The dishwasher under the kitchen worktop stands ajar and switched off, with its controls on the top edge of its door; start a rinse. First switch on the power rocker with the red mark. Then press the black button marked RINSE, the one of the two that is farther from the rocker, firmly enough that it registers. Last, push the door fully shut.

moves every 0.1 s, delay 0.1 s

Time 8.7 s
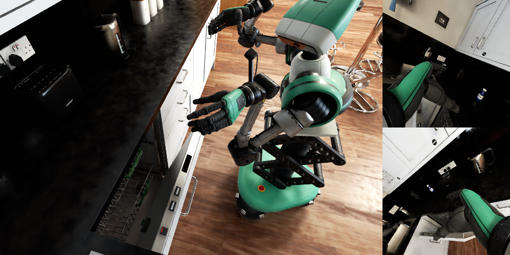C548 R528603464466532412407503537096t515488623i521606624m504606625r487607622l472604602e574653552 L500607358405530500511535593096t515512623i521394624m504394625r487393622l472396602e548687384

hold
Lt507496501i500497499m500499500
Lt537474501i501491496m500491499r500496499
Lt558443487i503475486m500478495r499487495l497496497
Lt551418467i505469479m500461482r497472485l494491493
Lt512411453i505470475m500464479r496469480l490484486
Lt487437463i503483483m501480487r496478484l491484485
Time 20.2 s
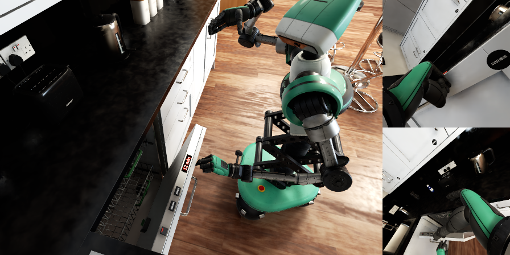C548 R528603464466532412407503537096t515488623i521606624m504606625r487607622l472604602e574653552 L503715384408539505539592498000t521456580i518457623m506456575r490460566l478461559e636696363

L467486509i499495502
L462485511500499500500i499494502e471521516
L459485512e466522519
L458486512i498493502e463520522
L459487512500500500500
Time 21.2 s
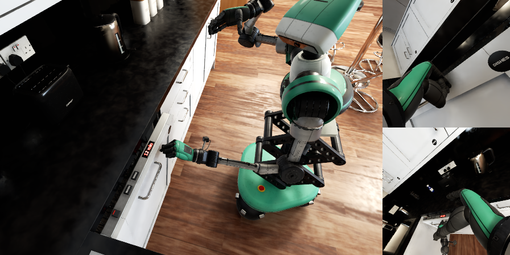C548 R528603464466532412407503537096t515488623i521606624m504606625r487607622l472604602e574653552 L464703394408540505540592498000t521457580i518456623m506456575r490460566l478461559e602712379

L477497507i498489503
L480498506i498490503
L483498505
L487498503i500503499
L490499502i501505499
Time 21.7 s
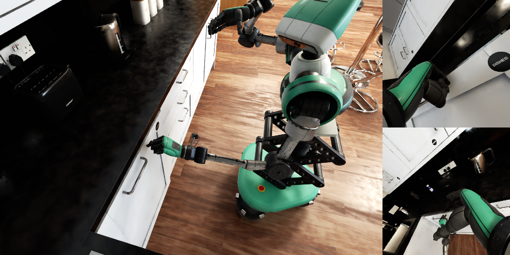C548 R528603464466532412407503537096t515488623i521606624m504606625r487607622l472604602e574653552 L453702397408539505539592499000t521456580i516445626m506456575r490460566l478461559e590712383

L492500502i500501500
Li500499500
Li500499500
hold
Li499496502
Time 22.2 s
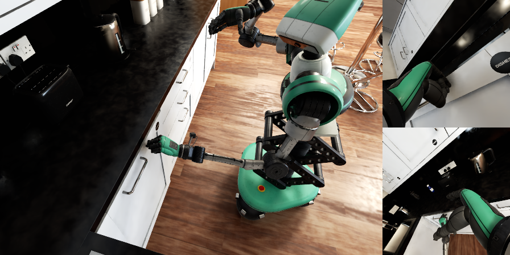C548 R529603464466532412407503537096t515488623i521606624m504606625r487607622l472604602e574653552 L451701397408539504539592499000t521456580i518455623m506456575r490460566l478461559e587711384

Li499495502
L500502502i499496502
L507501500499500498500i499495502
L517499496499500497500
L529494490500500496500
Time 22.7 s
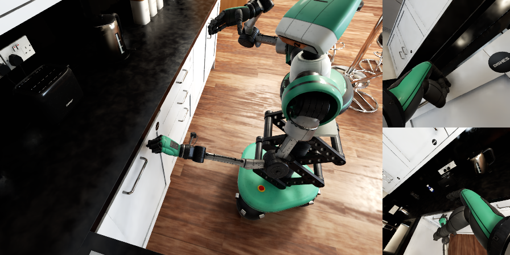C548 R528603464466532412407503537096t515488623i521606624m504606625r487607622l472604602e574653552 L453702397409541504541591498000t521456580i517452625m506456575r490460566l478461559e588712385

L539490487500500494500i500501500
L542487485500500493500
L542486484500500493500
L540484484499500493500e531501509
L538483484499500494500e529498496
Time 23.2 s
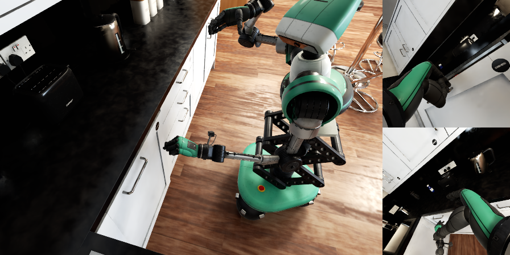C548 R528603464466532411407503537096t515488623i521606624m504606625r487607622l472604602e574653552 L473696391414551504551586498000t521456580i517452624m506456575r490460566l478461559e605715394

L531485487500500495500e524496487
L523488490500500496500e517496485
L512493495e509498490
L503498499500500499500e503499496
L500499500
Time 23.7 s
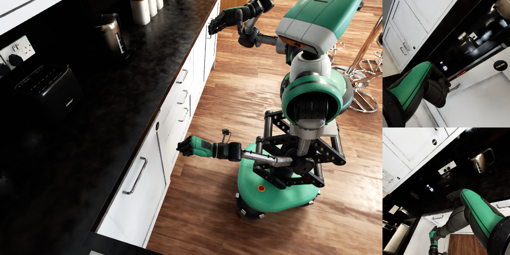C548 R528603464466532412407503537096t515488623i521606624m504606625r487607622l472604602e574653552 L486690386418557504557582497000t521456580i517452624m506456575r490460566l478461559e616714391

hold
hold
hold
hold
hold
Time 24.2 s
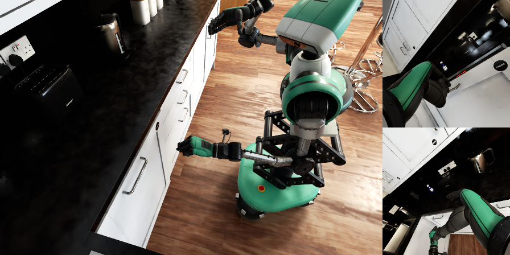C548 R528603464466532412407503537096t515488623i521606624m504606625r487607622l472604602e574653552 L486690386418557504557582497000t521456580i517452624m506456575r490460566l478461559e616713390

hold
L500500500
hold
hold
hold
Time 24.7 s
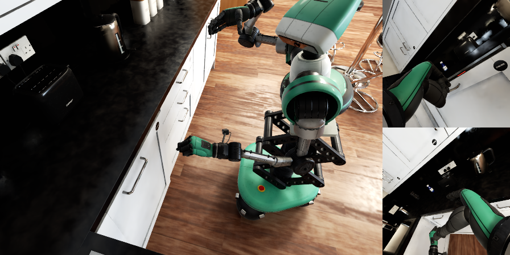C548 R528603464466532412407503537096t515488623i521606624m504606625r487607622l472604602e574653552 L486690386418557504557582497000t521456580i517452624m506456575r490460566l478461559e616713390

hold
hold
hold
hold
hold
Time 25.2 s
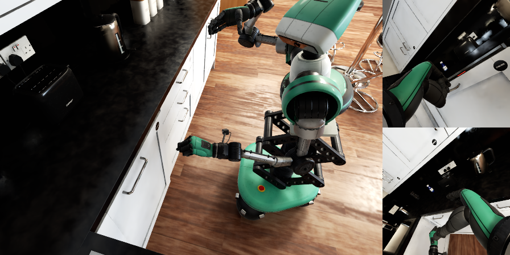C548 R528603464466532412407503537096t515488623i521606624m504606625r487607622l472604602e574653552 L486690386418557504557582497000t521456580i517452624m506456575r490460566l478461559e616713390

hold
hold
hold
hold
hold
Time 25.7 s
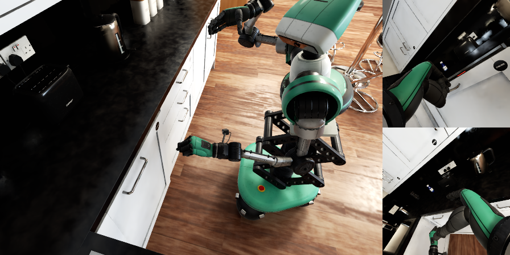C548 R528603464466532412407503537096t515488623i521606624m504606625r487607622l472604602e574653552 L486690386418557504557582497000t521456580i517452624m506456575r490460566l478461559e616713390

hold
hold
hold
hold
hold
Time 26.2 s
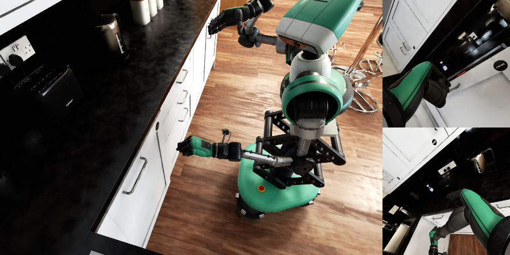C548 R528603464466532412407503537096t515488623i521606624m504606625r487607622l472604602e574653552 L486690386418557504557582497000t521456580i517452624m506456575r490460566l478461559e616713390

hold
hold
hold
hold
hold
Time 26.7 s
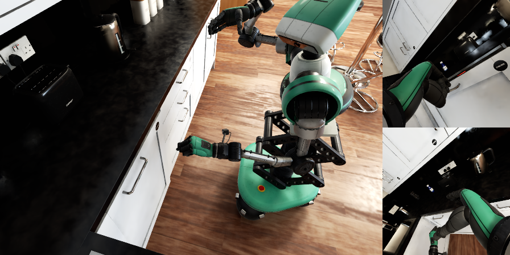C548 R528603464466532412407503537096t515488623i521606624m504606625r487607622l472604602e574653552 L486690386418557504557582497000t521456580i517452624m506456575r490460566l478461559e616713390

hold
hold
hold
hold
hold
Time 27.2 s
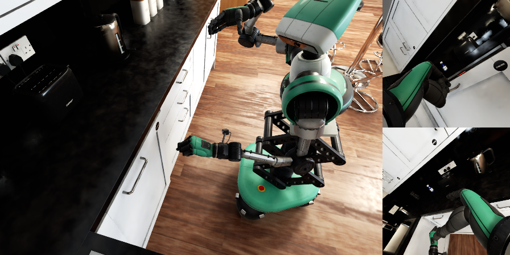C548 R528603464466532412407503537096t515488623i521606624m504606625r487607622l472604602e574653552 L486690386418557504557582497000t521456580i517452624m506456575r490460566l478461559e616713390

hold
hold
hold
hold
hold
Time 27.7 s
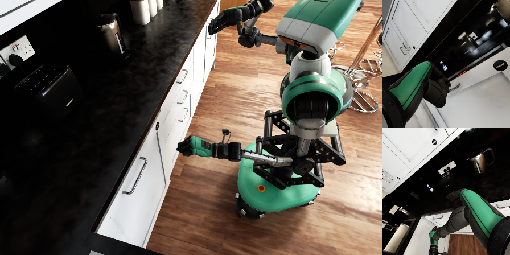C548 R528603464466532412407503537096t515488623i521606624m504606625r487607622l472604602e574653552 L486690386418557504557582497000t521456580i517452624m506456575r490460566l478461559e616713390

done
